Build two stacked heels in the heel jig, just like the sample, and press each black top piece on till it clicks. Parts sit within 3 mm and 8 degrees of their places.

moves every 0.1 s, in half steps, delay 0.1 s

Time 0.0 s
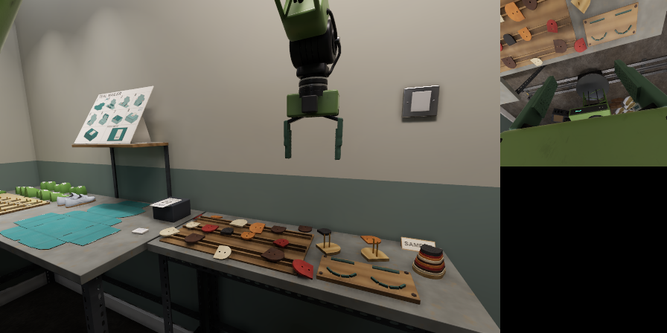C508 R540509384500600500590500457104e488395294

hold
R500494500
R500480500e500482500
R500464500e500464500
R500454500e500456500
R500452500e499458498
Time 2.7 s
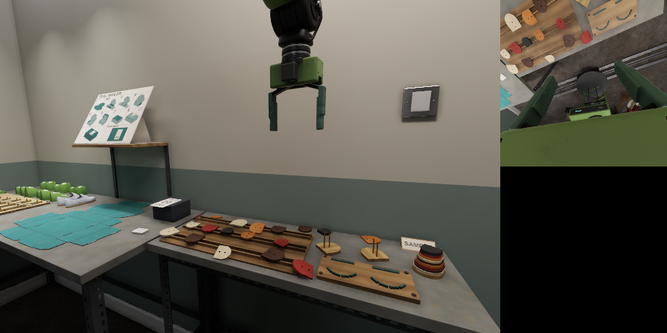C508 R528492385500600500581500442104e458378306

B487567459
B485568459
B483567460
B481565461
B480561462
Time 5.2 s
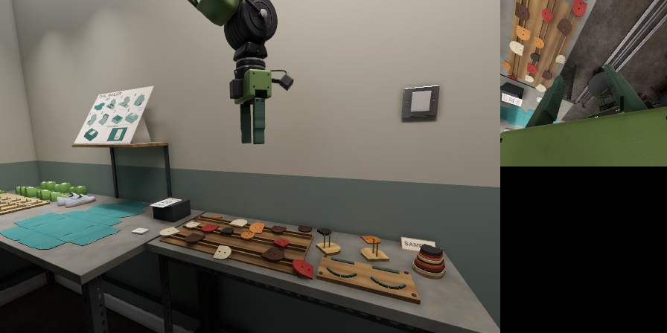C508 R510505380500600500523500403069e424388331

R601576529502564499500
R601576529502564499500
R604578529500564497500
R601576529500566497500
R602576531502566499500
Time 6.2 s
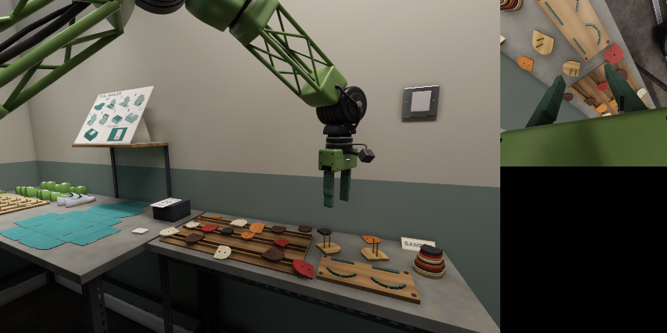C508 R565546395500600501416500445069e474433351

R598574528500562497500
R593568527502558499500
R575554523502546499500
R553540516502534499500
R527518508502518499500
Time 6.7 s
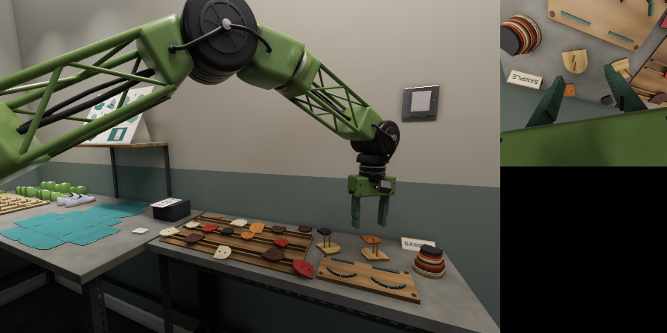C508 R588563402500600501400500493069e491459356

hold
hold
hold
R501522502
R501544502497500500500
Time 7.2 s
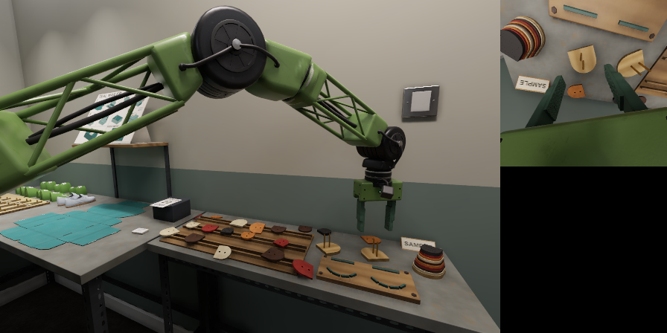C508 R590565403501600502400501498069e492461356

R503560500
R500560500498500501500
R500556500
R501550502
R500534500
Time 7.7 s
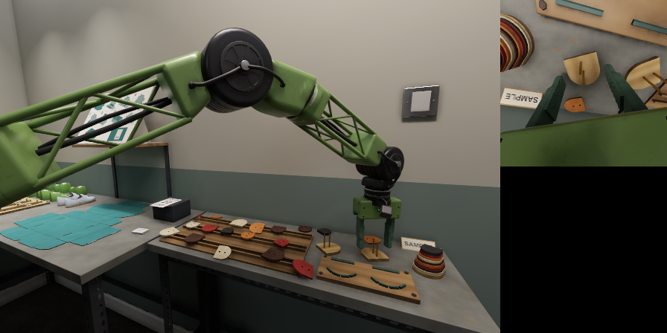C508 R591581403500600500400500498069e496470359

R499524498
R500514500
hold
hold
hold
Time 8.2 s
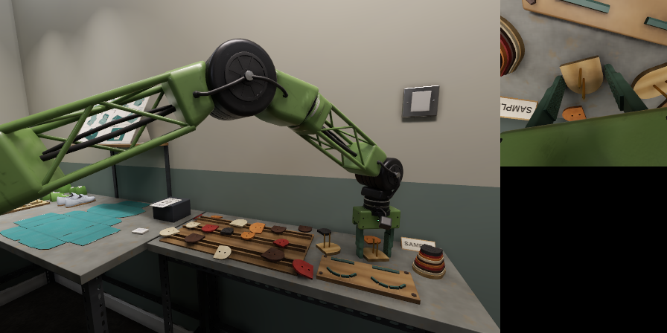C508 R591585403500600500400500498069e496471359

R500500500500500500484
hold
hold
hold
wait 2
R500494500500492500490
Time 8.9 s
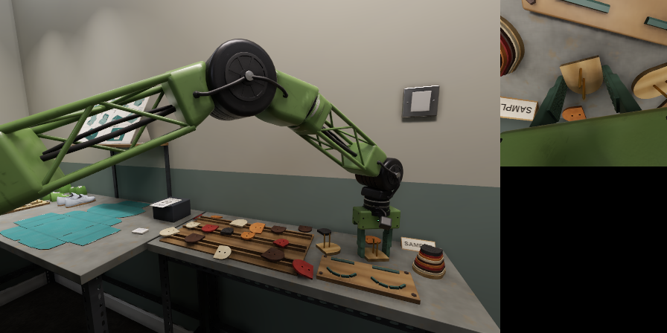C508 R591585403500600500400500498061e496471359

R499482498500478500500
R497474492500458500500
R495474482500438500500
R494480475500426500500
R493482473500422500500
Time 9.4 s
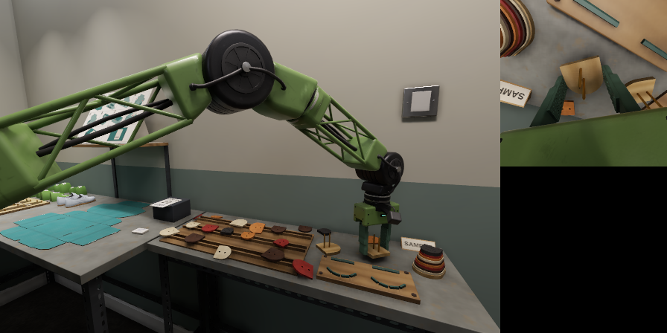C508 R590580400500600500408500462061e495466356

R492486471498424501500
R491490470498424501500
R492492471500422500500
R491492470500422500500
R493494469500424500500
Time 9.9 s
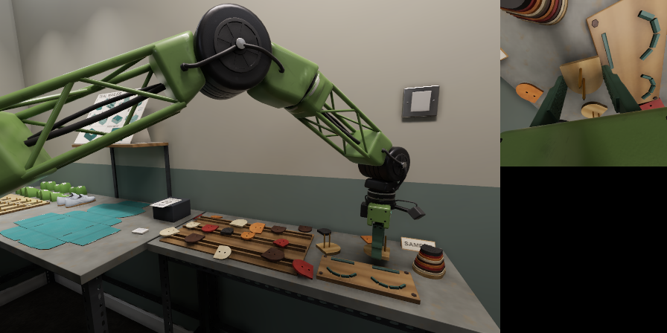C508 R588577392500600500457500410061e493460352

R493494469500424500500
R493492469500424500500
R491494470498422501500
R491494470498422501500
R491496470500424500500
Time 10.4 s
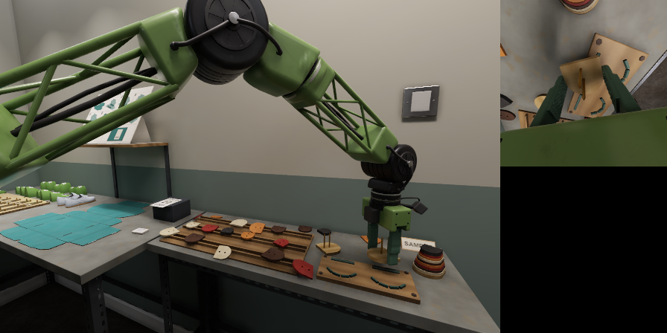C508 R586575384500600500528500404061e492454347

R491494467500424500500
R491494467500422500500
R494494470500426500500
R494494477500440500500
R494498485498458501500
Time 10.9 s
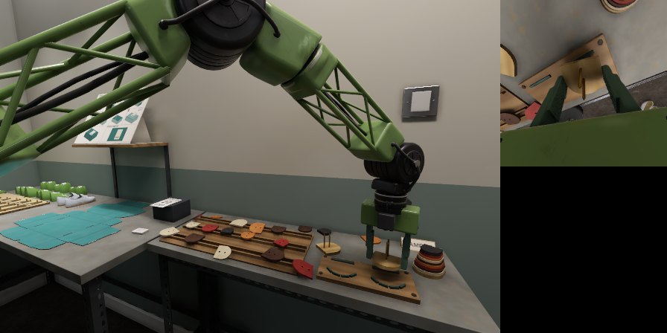C508 R583574375500600500583500445061e491449342

R497498492498480501500
R500500497500494500500
hold
hold
R499512498
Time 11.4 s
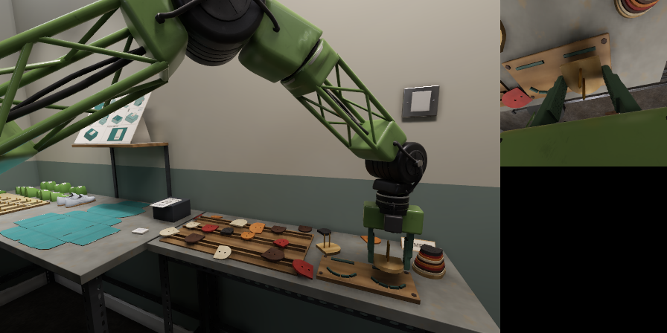C508 R583574374500600500590500457061e491449341

R499526498498500501500
R500532500
R500526500
R499518498
R500514500
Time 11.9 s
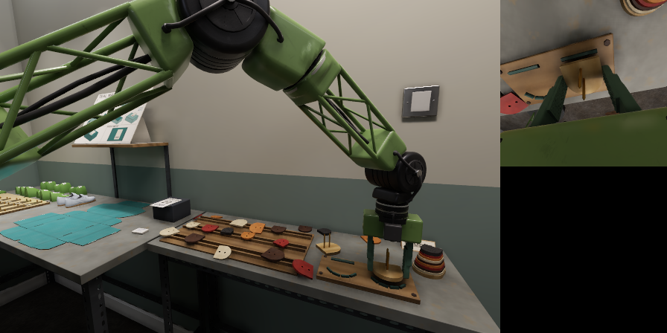C508 R583580374499600499590500457061e493453342

R500512500
R500508500
R500504500
hold
hold
R500502500500500500510
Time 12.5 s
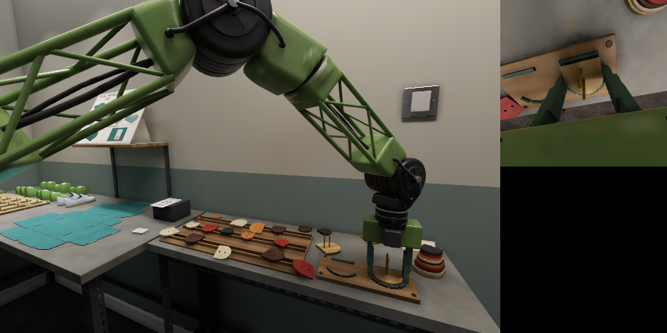C508 R583582374500600499590500457061e493453342

R500502500500500500507
hold
hold
R500486500
R500458500
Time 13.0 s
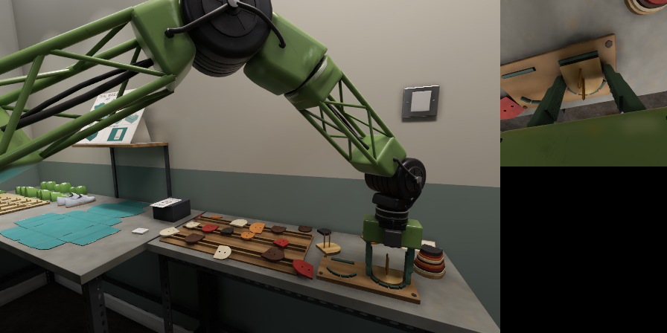C508 R583581374500600499590500457068e493453342

R493426507
R481406518
R456420541
R428458568
R410494588
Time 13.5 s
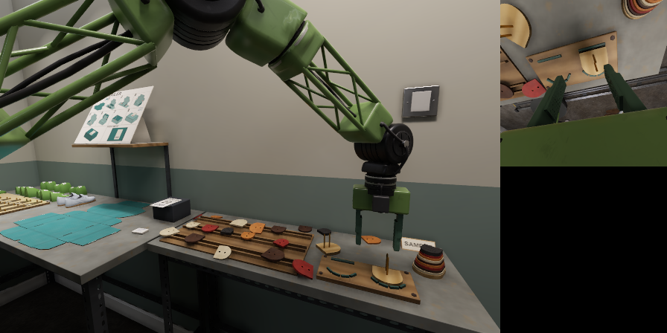C508 R574563383500600499590500457068e482439345

R404506592500502500500
R403506591
R404508592
R405510591501502502500
R405510591
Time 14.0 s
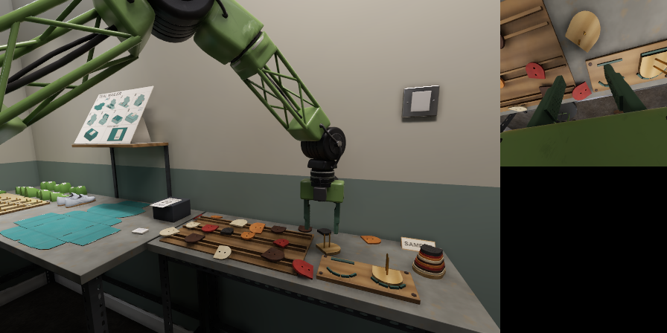C508 R547565408500600499590499456068e468432361

R405510591
R404508592
R404506592
R403508591501502502500
R403510591
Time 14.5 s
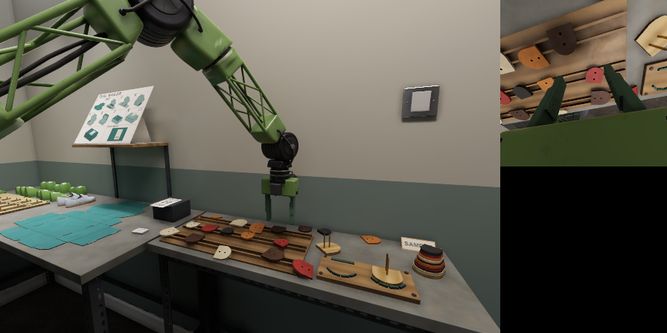C508 R521567433500600500589500455068e454429377

R405510591
R407508590
R407508587
R419508577501502502500
R440506557
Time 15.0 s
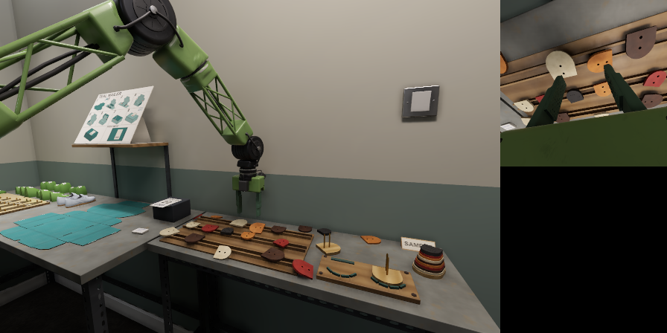C508 R496570456500600500589500454068e440429392

R464502535
R484502516
hold
hold
R500498500
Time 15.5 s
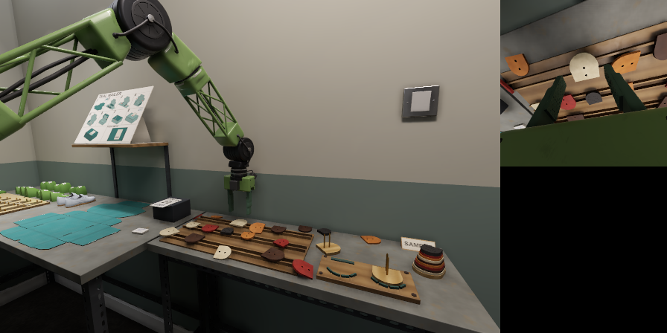C508 R492570461499600500589501454068e437430394

hold
R500502500
R500516500
R501528502
R501534502500500497500
R500532500
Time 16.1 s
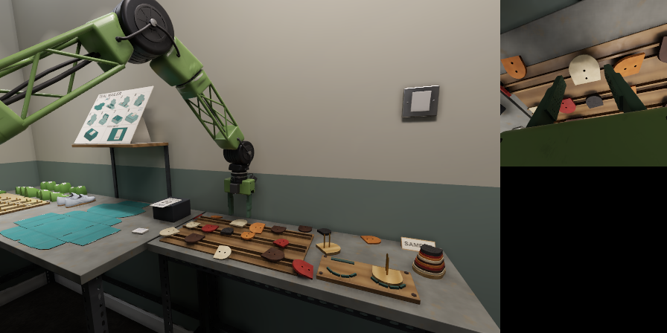C508 R492575461500600500589500454068e438432396

R498528501
R500526500
R500520500
R500514500
hold
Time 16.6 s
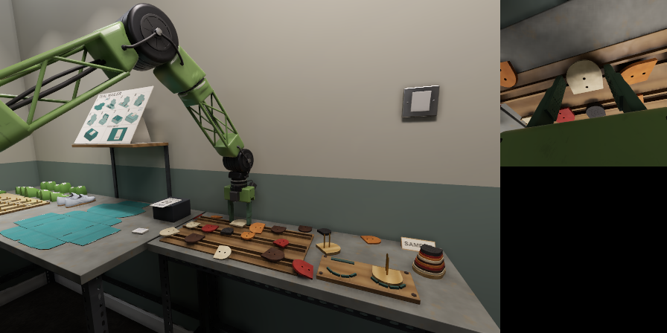C508 R492581461500600500589500454068e440436398

hold
R500502500500498500490
R500502500500498500490
R500502500500500500484
hold
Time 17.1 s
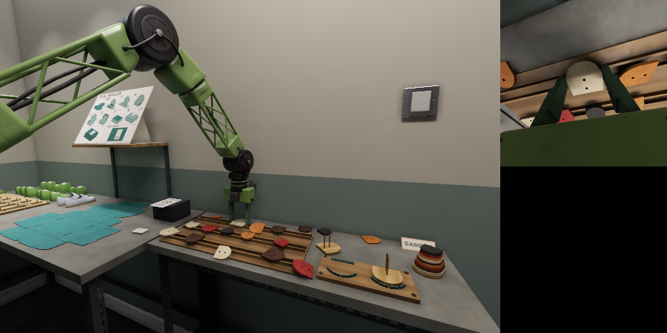C508 R492581461500600500589500455059e440436398

hold
hold
R503488498500506500500
R507464493500518500500
R526452474500538500500
R555458446500560500500
